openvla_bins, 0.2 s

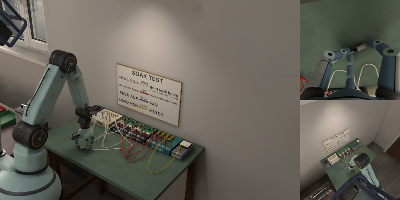R -374 286 1883, -2 89 45, -29 -44 85, 32, tips 0 -8 147, 46 28 146, -9 6 147. Base. Camera 1131, 3 -89 -45

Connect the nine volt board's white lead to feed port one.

128 128 128 129 126 129 31 128 128 128 131 127 128 128 128 128 128 128 128
